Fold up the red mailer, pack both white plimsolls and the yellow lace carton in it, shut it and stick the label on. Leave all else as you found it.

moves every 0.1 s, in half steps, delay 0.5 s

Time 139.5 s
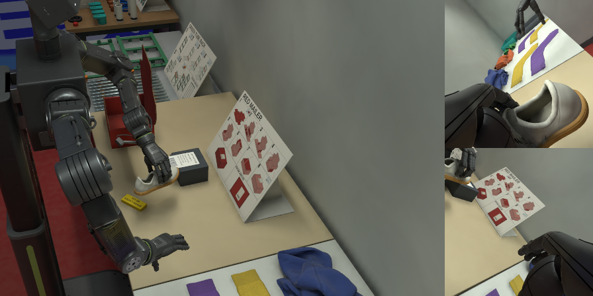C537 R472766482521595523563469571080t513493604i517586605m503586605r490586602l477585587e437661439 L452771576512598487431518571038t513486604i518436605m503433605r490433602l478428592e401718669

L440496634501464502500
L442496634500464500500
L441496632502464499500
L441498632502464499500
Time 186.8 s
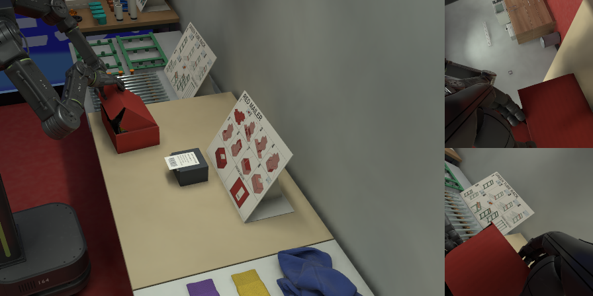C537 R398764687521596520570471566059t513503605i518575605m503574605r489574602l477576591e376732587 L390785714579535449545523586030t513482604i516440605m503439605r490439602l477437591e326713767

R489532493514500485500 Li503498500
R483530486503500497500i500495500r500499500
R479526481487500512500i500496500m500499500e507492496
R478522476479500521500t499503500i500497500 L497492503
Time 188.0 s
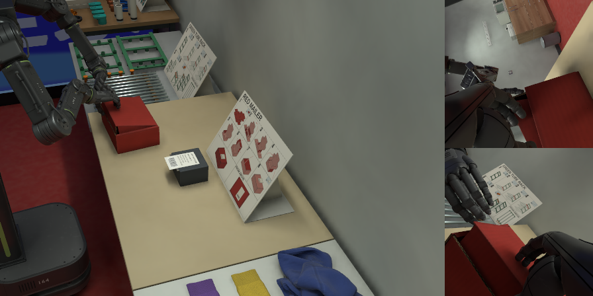C537 R393780681518597516571476566054t513507605i518573605m503575605r489571602l477572592e370734582 L389780716579536449545522586031t513482604i520438605m503439605r490439602l477437591e325708771

L485478517
R499502498i501500500 L495494504
Rm500496500
hold
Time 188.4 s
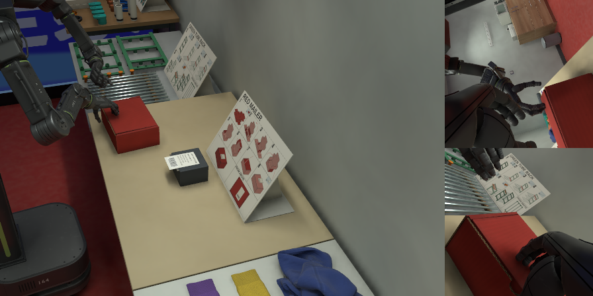C537 R391786678513598513572482567056t513505605i517573605m504576605r489574602l477575592e369733581 L383771725579536450545522586030t513482604i518439605m503439605r490439602l477437591e318699778

hold
hold
Rm499497500 L499498496
L501498496
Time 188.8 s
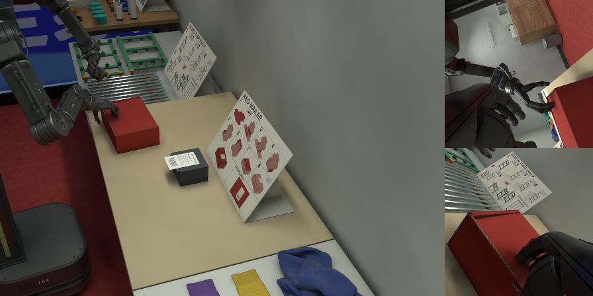C537 R391786678513598512572482567056t513505605i518573605m504575605r489574602l477576591e369734581 L382768728579535449545522586030t513482604i518439605m503439605r490439602l477437591e316697780

hold
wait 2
R497466499m500499501
R497432499
R499408498m500501500e532476494
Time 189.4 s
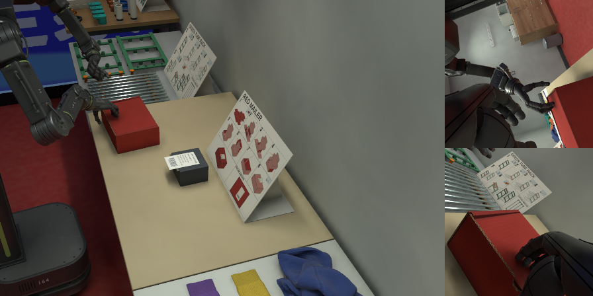C537 R391786678513598512572482567055t513505605i518573605m503573605r489574602l477576591e369734581 L382768728579535449545523586030t513482604i518439605m503439605r490439602l477437591e316697780

R498410501m501502500
R497438499
R498468501
hold
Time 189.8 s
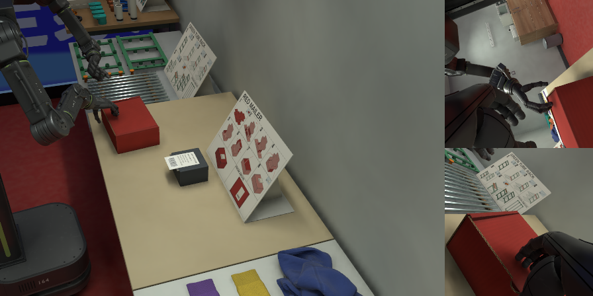C537 R391781677513598512572482567055t513505605i518573605m503572606r489574602l477576591e370733581 L382768728579535449545523586030t513482604i518439605m503439605r490439602l477437591e316697780

hold
hold
hold
Rt500498500i500503500m500501499r500499500
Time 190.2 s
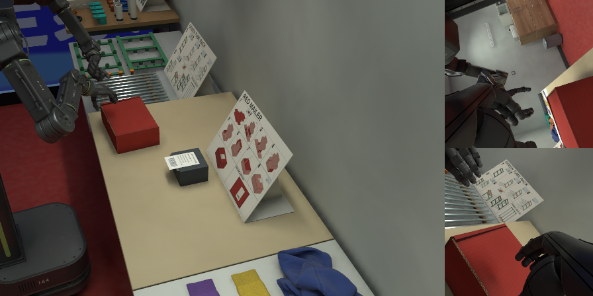C537 R391769678513598512572483567055t513505605i518573605m504574606r489574602l477576591e374730580 L382768728579535449545523586030t513482604i518439605m503439605r490439602l477437591e316697780

Rt500493500i501507501m500505500r500487497l500494502
Rt500488500i501513500m501511500r501467483l503472498
Rt500487499i502512499m501514500r502462463l506457480
Rt500491498i501508498r502475459l504465462
Rm501506500l502485464
Rl499499478
Rr500500496l500502492
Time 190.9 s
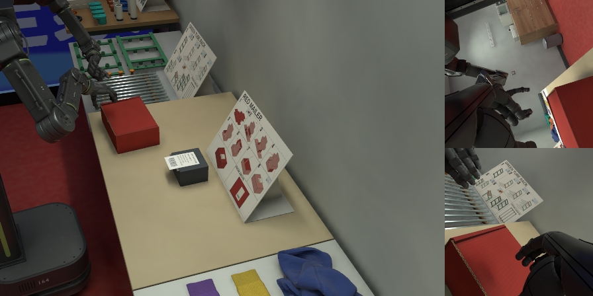C537 R391769678513598512572483567060t513503605i518577606m504575605r489570602l477575592e374730580 L382768728579535449545522586030t513482604i518439605m503439605r490439602l477437591e316697780

Rt500499500l500501496
hold
hold
hold
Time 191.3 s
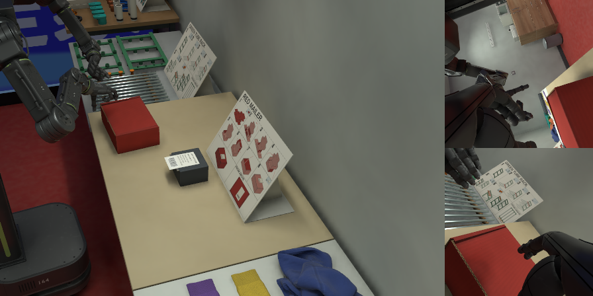C537 R391769678513598512572483567081t513491603i520588605m505589605r492534560l482531559e374730580 L382768728579535449545523586030t513482604i518439605m503439605r490439602l477437591e316697780

R531502459507506489500t500509501i500496500m500496499
R563504419514512479500t500515501i500490500m500490499
R583504392518516471500t500511501i500490500m500489500
R586504387519516469500i500493499m500489500e475426414
R588504388519516469500t500503500i500499499m500494500
